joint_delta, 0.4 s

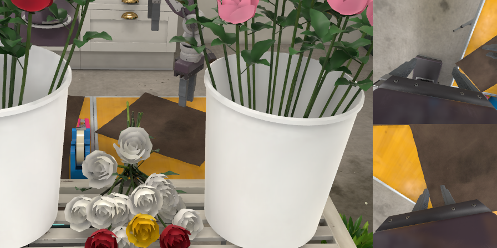R joints 15 60 81 0 39 23, 491 -302 738, -1 0 -100, -61 -79 1, 36. L joints -33 33 92 0 55 33, 405 -38 905, 0 0 -100, 0 -100 0, 110. Torso joints 597. Camera 171 -1939 1581, 17 86 -49, 99 -15 8

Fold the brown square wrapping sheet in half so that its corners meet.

R501504507502483498500 L500501499500501500500
